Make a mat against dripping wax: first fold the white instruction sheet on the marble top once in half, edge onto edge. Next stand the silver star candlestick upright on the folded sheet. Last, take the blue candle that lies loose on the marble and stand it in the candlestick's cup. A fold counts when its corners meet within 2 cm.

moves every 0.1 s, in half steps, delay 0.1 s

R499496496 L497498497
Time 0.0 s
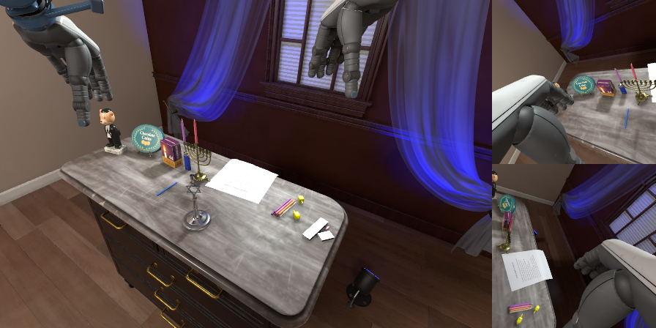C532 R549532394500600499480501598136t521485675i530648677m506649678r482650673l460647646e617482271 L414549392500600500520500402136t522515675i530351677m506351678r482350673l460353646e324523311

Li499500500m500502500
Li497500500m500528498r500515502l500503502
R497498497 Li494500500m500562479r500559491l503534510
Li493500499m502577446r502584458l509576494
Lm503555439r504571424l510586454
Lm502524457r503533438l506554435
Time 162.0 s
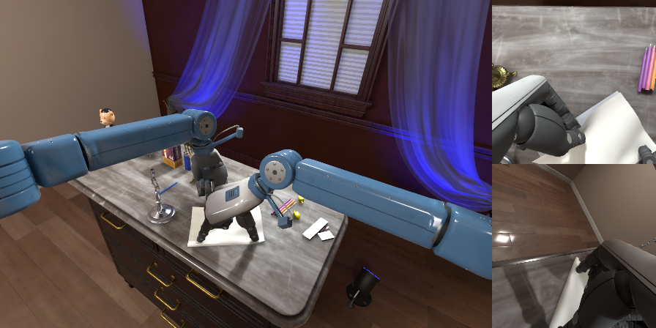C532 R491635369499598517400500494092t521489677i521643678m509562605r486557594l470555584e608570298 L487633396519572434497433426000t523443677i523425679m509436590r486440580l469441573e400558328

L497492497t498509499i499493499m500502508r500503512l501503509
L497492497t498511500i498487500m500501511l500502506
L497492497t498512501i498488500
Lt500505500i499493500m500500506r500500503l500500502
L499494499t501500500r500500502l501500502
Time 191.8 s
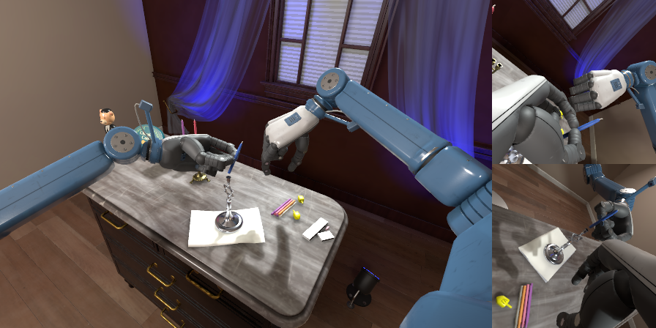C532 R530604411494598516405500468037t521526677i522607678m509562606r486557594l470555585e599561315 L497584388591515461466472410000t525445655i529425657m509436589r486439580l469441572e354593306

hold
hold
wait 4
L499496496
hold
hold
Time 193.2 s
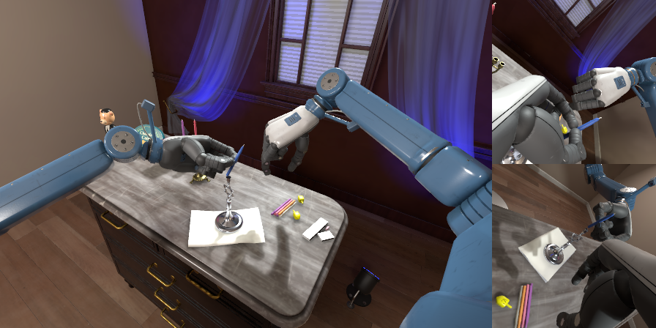C532 R530604411494598516405500468037t521526677i522607678m509562606r486557594l470555585e599561315 L497585388590518460466471410000t526446655i527425657m509436589r486439580l469441572e354592307

L497502497
L497502497
L497502497
hold
L499500499
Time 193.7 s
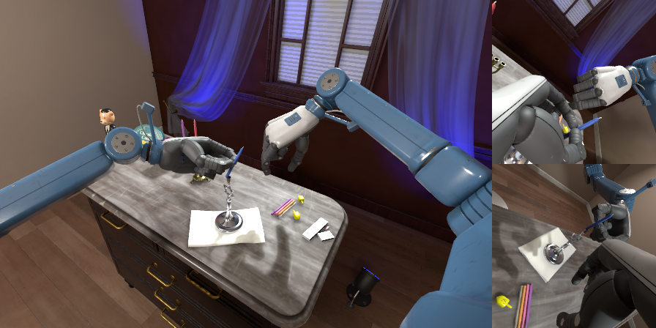C532 R530604411494598516405500468037t521526677i522607678m509562606r486557594l470555585e599561315 L497586388590518460466472410000t526446655i527425657m509436589r486439580l469441572e354593306

L499500499
L499502496
L497502497
L497496497
hold
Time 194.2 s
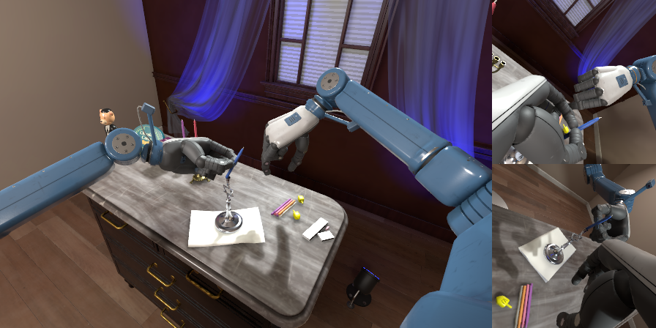C532 R530604411494598516405500468037t521526677i522607678m509562606r486557594l470555585e599561315 L497587388590518460466472410000t527446655i527425657m509436589r486439580l469441572e354593306

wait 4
L500498497
L501498499
L503498497
L503498497
hold
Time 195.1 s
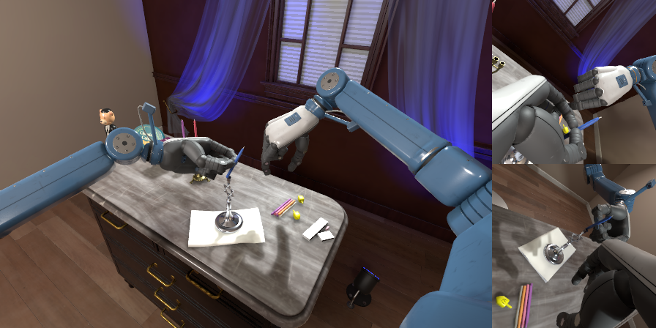C532 R530604411494598516405500468037t521526677i522607678m509562606r486557594l470555585e599561315 L497587388590518460466472410000t527446655i527425657m509436589r486439580l469441572e355593306

L500500497
hold
L497502497502500496500
L493502495505500485500
L489502494507500472500
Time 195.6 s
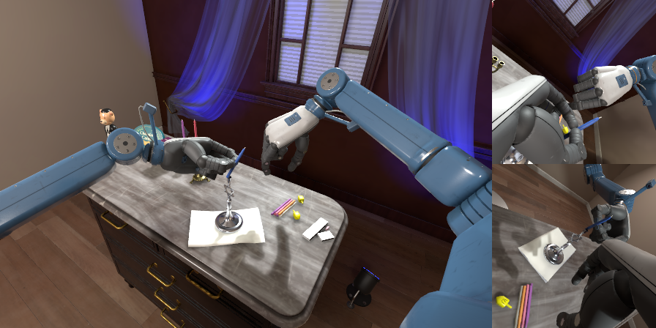C532 R530604411494598516405500468037t521526677i522607678m509562606r486557594l470555585e599561315 L497587388590517460465473410000t527446655i527425657m509436589r486439580l469441572e356596305

L486504494508500464500
L486504494506500462500
L486506494506500462500t502482490i502515491
L488508495505498463500
L490508495504498475500
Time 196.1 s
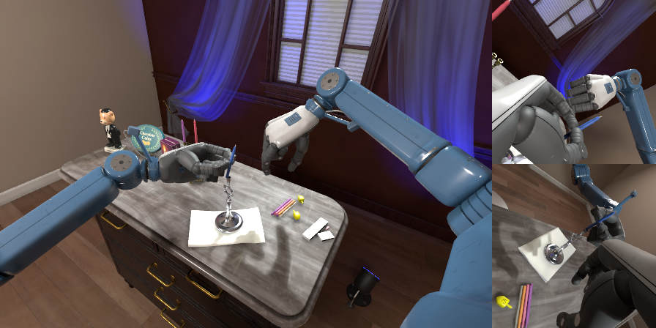C532 R530604411494598516405500468037t521526677i522607678m509562606r486557594l470555585e599561315 L494586387591492460459491409000t529446655i528425657m509436589r486439580l469441572e367615292

hold
hold
hold
hold
L500506497
L500510497
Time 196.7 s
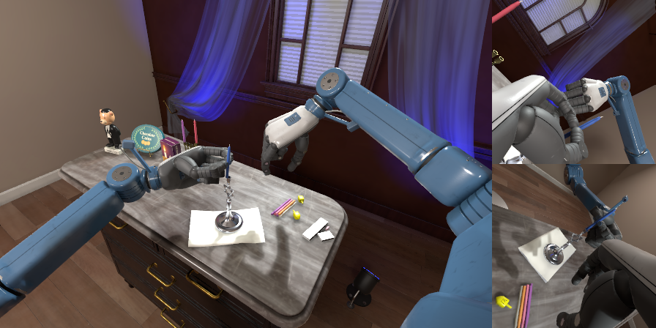C532 R530604411494598516405500468037t521526677i522607678m509562606r486557594l470555585e599561315 L493586387591486461460495409000t529446655i529425657m509436589r486439580l469441572e370618290

L499512499t499483491i501516490
L499498499
hold
hold
L497496497
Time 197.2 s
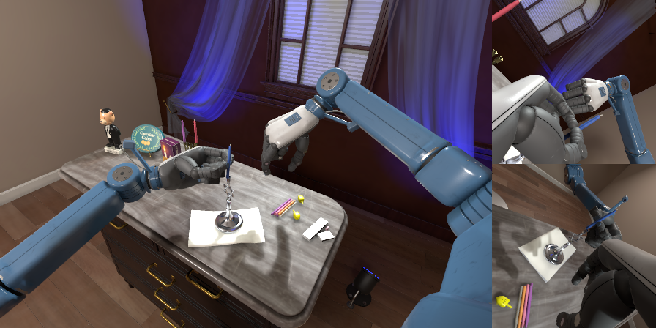C532 R530604411494598516405500468037t521526677i522607678m509562606r486557594l470555585e599561315 L494586387591486461460495409000t528445655i527425657m509436589r486439580l469441572e370618290

hold
hold
L499492499500500503500
L500488500500500506500
L503486500502502514500
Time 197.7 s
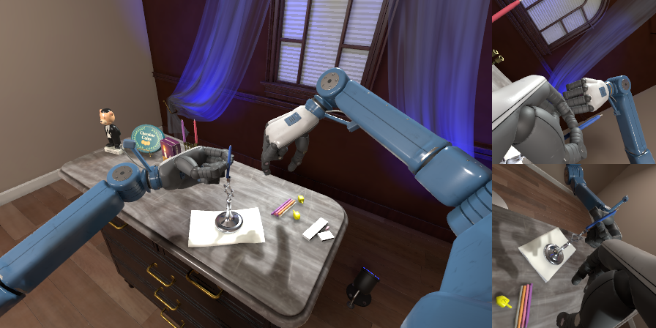C532 R530604411494598516405500468037t521526677i522607678m509562606r486557594l470555585e599561315 L494585387591487461460494409000t527445655i527425657m509436589r486439580l469441572e369617291

L504492499504502523500
L506494500504502526500
L506496500503502527500
L504494499503502521500
L501494499503500516500
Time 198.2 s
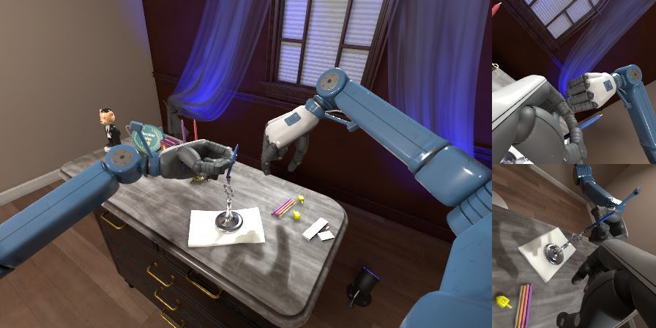C532 R530604411494598516405500468037t521526677i522607678m509562606r486557594l470555585e599561315 L496585388591507459460488409000t527445655i527425657m509436589r486439580l469441572e361605299

L503498497502500509500
L500496497501500504500
hold
hold
L497500497
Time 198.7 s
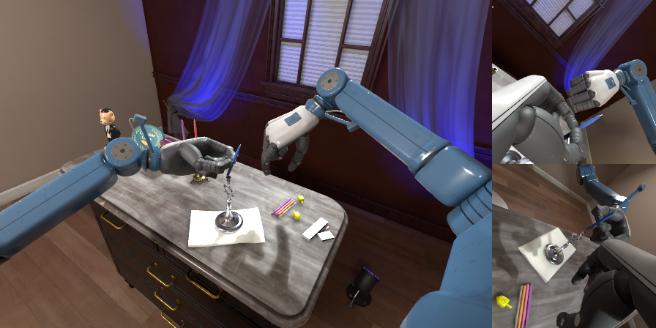C532 R530604411494598516405500468037t521526677i522607678m509562606r486557594l470555585e599561315 L496586388590511459460487409000t527445655i527425657m509436589r486439580l469441572e359603301

L499502496t499483490
L500502497
L500502497
hold
L497500497
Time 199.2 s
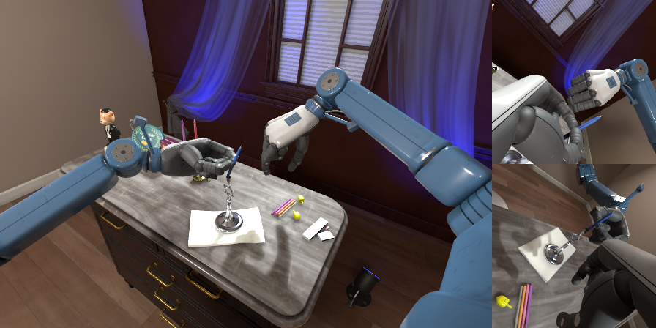C532 R530604411494598516405500468037t521526677i522607678m509562606r486557594l470555585e599561315 L496587388590511459460487409000t527445655i527425657m509436589r486439580l469441572e360603301

hold
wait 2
L500496497497500500500
L500496497493498498500
hold
L499498496
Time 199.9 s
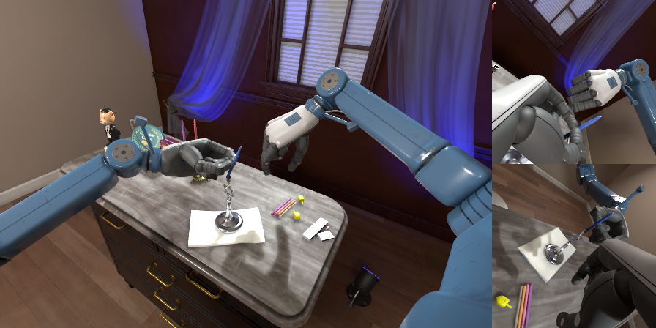C532 R530604411494598516405500468037t521526677i522607678m509562606r486557594l470555585e599561315 L497587388591509459461484409000t527445655i527425657m509436589r486439580l469441572e360603301

L499498496
L499500496
L499500499
hold
hold
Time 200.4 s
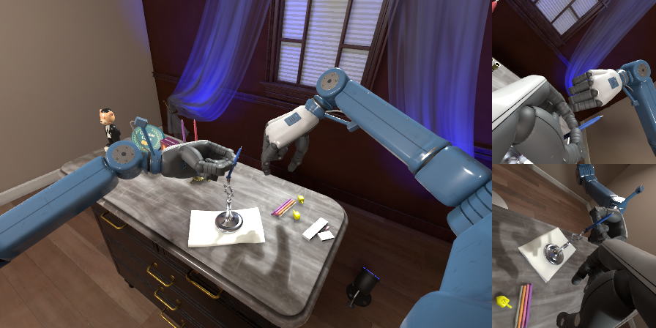C532 R530604411494598516405500468037t521526677i522607678m509562606r486557594l470555585e599561315 L497587388591509459461484409000t527445655i527425657m509436589r486439580l469441572e360604300

hold
L496496496503500492500
L495498494504500483500
L493502493504500478500
L493500495506500473500
L492502497506500473500
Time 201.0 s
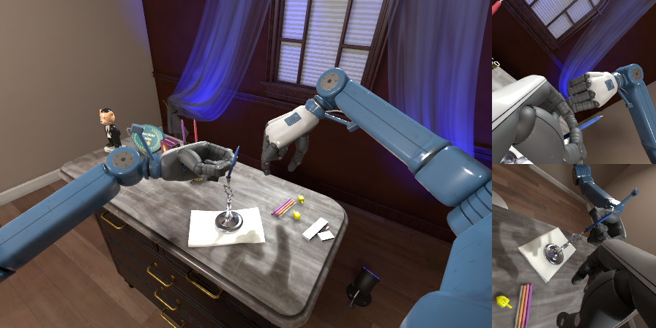C532 R530604411494598516405500468037t521526677i522607678m509562606r486557594l470555585e599561315 L496587387591500459460492409000t527445655i527425657m509436589r486439580l469441572e366612294

L492502494504500472500
L490502495503500473500
L490502495503500476500e549528477
L495500497502500485500
Lt498483490
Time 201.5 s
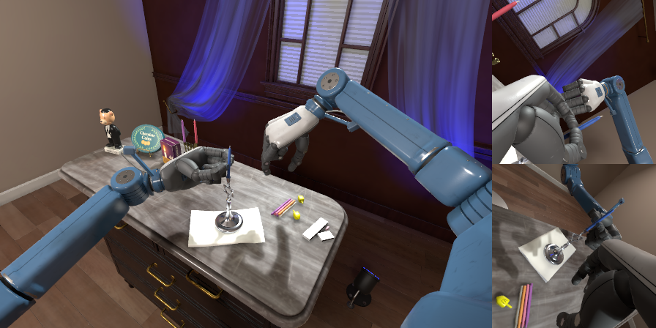C532 R530604411494598516405500468037t521526677i522607678m509562606r486557594l470555585e599561315 L494587387590483459459503409000t527445655i527425657m509436589r486439580l469441572e376621288

hold
hold
hold
L499500496
L499502496
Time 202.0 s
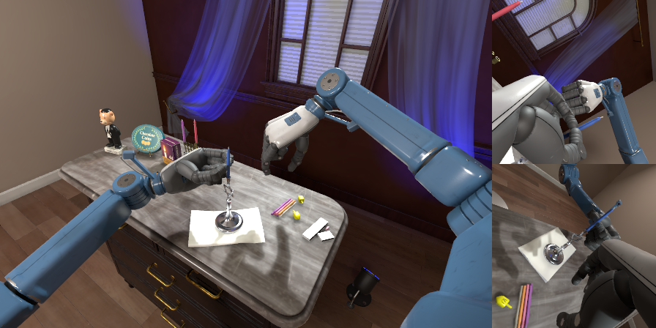C532 R530604411494598516405500468037t521526677i522607678m509562606r486557594l470555585e599561315 L494587387589481459459505409000t526445655i527425657m509436589r486439580l469441572e377621287

L497504497
L499504499
L499504499
L497502497
L497502497
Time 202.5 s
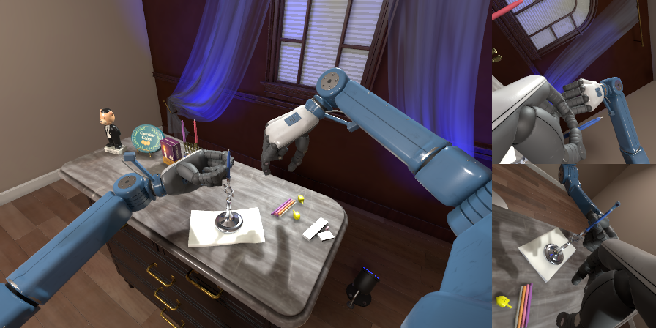C532 R530604411494598516405500468037t521526677i522607678m509562606r486557594l470555585e599561315 L494588387589480459459505409000t525445655i527425657m509436589r486439580l469441572e378622286

L497504497
L497496497
L499496499
hold
hold
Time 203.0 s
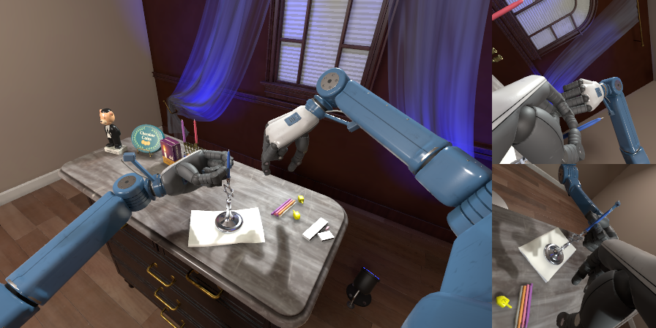C532 R530604411494598516405500468037t521526677i522607678m509562606r486557594l470555585e599561315 L494588387589481459459505409000t524445655i527425657m509436589r486439580l469441572e378622286

hold
hold
Lt501490494i502510494
Lt500498499i500502499
Lt500501500i500499500
hold
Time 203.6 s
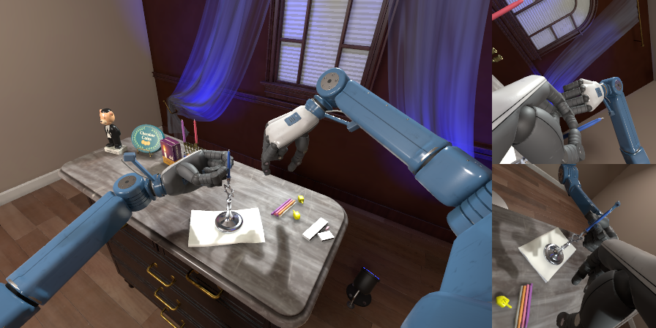C532 R530604411494598516405500468037t521526677i522607678m509562606r486557594l470555585e599561315 L494588387589481459459505409000t524446655i527425657m509436589r486439580l469441572e378622286

Lt500501500i500499500
Lt500502500i500498500
Lt500504500i499496500
Lt500507500i499491500m500502507r500501502l501503504
Lt500509500i498489500m500501508r500503509l500502504
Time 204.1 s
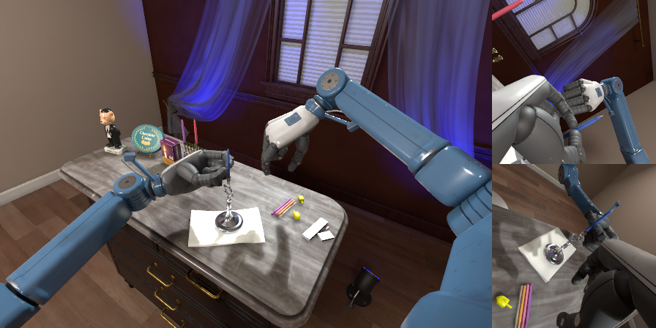C532 R530604411494598516405500468037t521526677i522607678m509562606r486557594l470555585e599561315 L494588387589481459459505409001t524450655i526419657m509437591r486439580l469441573e378622286

Lt500506500m500500508r500502506l501502508
Lt500502499i499496499m499500508l501500505
Lm499500503r500502505
Lm500500503l500500502
Lm500500503l500500502
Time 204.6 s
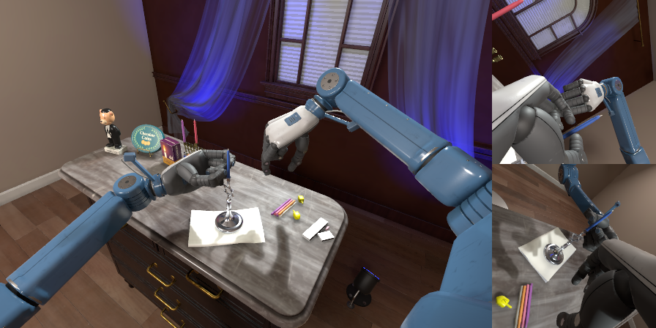C532 R530604411494598516405500468037t521526677i522607678m509562606r486557594l470555585e599561315 L494588387589481459459505409010t524455654i525411656m509437601r486444590l469443581e378622286

Lm500500503r500500503l500500502
Lm500500503l501500502
Lm500500502r500499502
Ll501501501
Ll500501501
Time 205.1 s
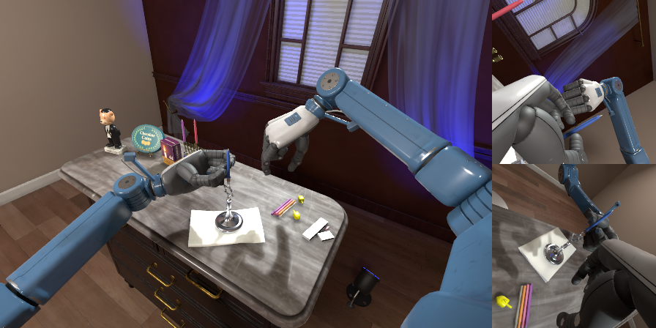C532 R530604411494598516405500468037t521526677i522607678m509562606r486557594l470555585e599561315 L494588387589481459459505409010t524455654i525411656m509438605r486443594l470444584e378622286

hold
hold
hold
Ll501500500
L493496498
L484494503
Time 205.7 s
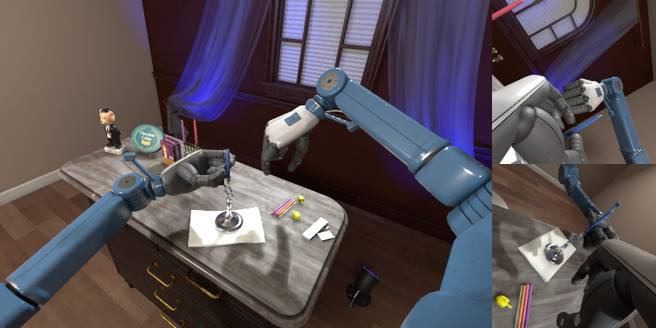C532 R530604411494598516405500468037t521526677i522607678m509562606r486557594l470555585e599561315 L493588387589481459459505409010t524455654i525411656m509438605r486443594l470444584e378622286

L470490511
L457486517
L442480522
L433468528
L432460529
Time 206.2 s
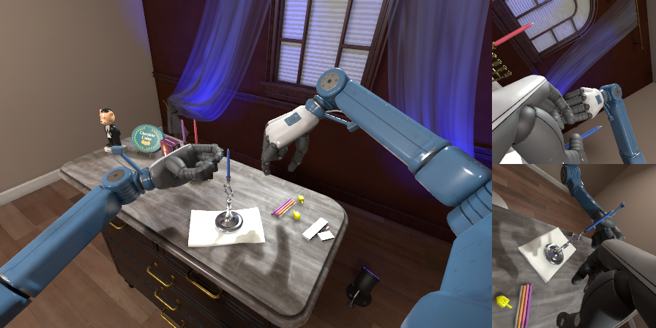C532 R530604411494598516405500468037t521526677i522607678m509562606r486557594l470555585e599561315 L481584392589481459459505409010t524455654i525411656m509438605r486443594l470444584e373619289

L439456525
L448464520
L458468516
L470476511e489480518
Le495486512
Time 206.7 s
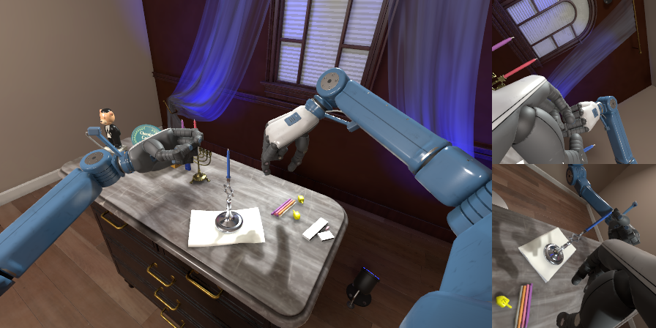C532 R530604411494598516405500468037t521526677i522607678m509562606r486557594l470555585e599561315 L469576398589481459459505409010t524455654i525411656m509438605r486443594l470444584e366614293

hold
L499498496
hold
hold
hold
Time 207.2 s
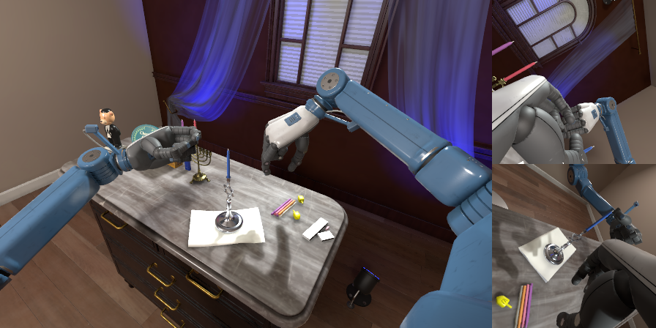C532 R530604411494598516405500468037t521526677i522607678m509562606r486557594l470555585e599561315 L469576398589481459459505409010t524455654i525411656m509438605r486443594l470444584e366613293

hold
hold
hold
hold
hold
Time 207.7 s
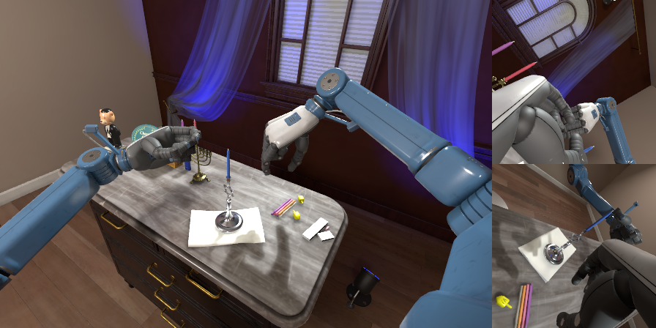C532 R530604411494598516405500468037t521526677i522607678m509562606r486557594l470555585e599561315 L469576398589481459459505409010t524455654i525411656m509438605r486443594l470444584e366613293

done
